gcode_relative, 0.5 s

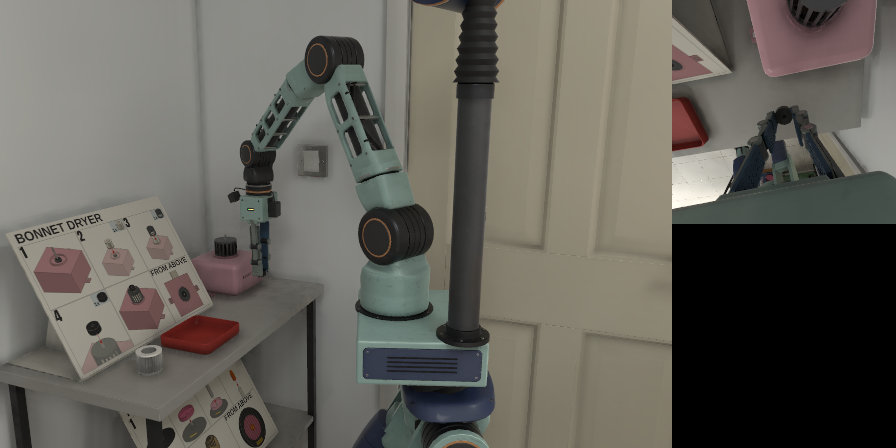R 347 -332 90, 0 0 -100, -26 -97 0, 27. Base. Camera 87 1095 527, 5 -97 -22, -100 -5 0

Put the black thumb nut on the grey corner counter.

G91 G1 X0.0 Y0.4 Z-52.8 A-0.2 B0.1 C-5.3 S18.9
